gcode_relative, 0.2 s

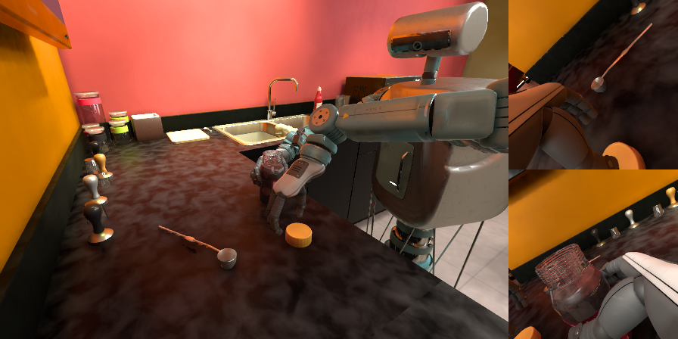R 569 142 70, -6 94 -35, 100 7 0, 61, tips 15 9 124, 22 85 125, 4 85 125. L 545 338 65, 0 0 -100, -74 -67 0, 63, tips 16 -8 124, 21 -86 125, 4 -86 125. Camera 607 781 374, 2 -92 -39, -100 -2 -2

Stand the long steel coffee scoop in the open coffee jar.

T1 G91 G1 X0.0 Y0.0 Z0.0 A0.0 B0.0 C0.0 S45.7
T2 G91 G1 X33.5 Y16.3 Z1.3 A0.0 B0.2 C-3.1 S58.2
T2 M100 (thumb) 0.1 0.0 0.0
T2 M100 (index) 0.0 0.2 0.0
